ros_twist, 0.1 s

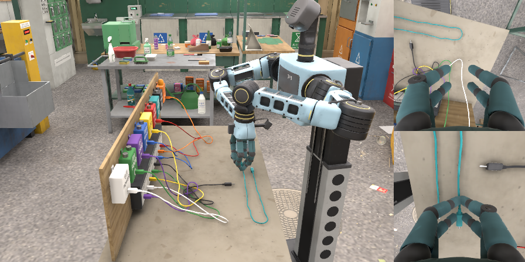R 298 15 903, 0 -2 -100, 99 -11 0, 0, tips 19 -2 129, 19 6 132, -19 11 130, -19 -11 130. L 402 331 1115, 2 0 -100, 0 100 0, 30, tips 19 23 131, 19 -23 131, -19 -23 131, -19 24 131. Base. Camera 709 1304 1657, -15 -90 -40, -99 17 -1

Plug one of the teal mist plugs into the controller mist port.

right_twist: {linear: {x: 0.007, y: -0.011, z: 0.013}, angular: {x: 0.00, y: 0.00, z: -0.17}}
right_gripper: {position: 0.000}
right_thumb: {thumb_x: 0.000, thumb_y: 0.000, thumb_z: 0.000}
right_index: {index_x: 0.000, index_y: 0.000, index_z: 0.000}
right_middle: {middle_x: 0.000, middle_y: 0.000, middle_z: 0.000}
right_ring: {ring_x: 0.000, ring_y: 0.000, ring_z: 0.000}
left_twist: {linear: {x: 0.000, y: 0.000, z: 0.000}, angular: {x: 0.00, y: 0.00, z: 0.00}}
left_gripper: {position: 0.030}
left_thumb: {thumb_x: 0.000, thumb_y: 0.000, thumb_z: 0.000}
left_index: {index_x: 0.000, index_y: 0.000, index_z: 0.000}
left_middle: {middle_x: 0.000, middle_y: 0.000, middle_z: 0.000}
left_ring: {ring_x: 0.000, ring_y: 0.000, ring_z: 0.000}
cmd_vel: {linear: {x: 0.000, y: 0.000}, angular: {z: 0.00}}
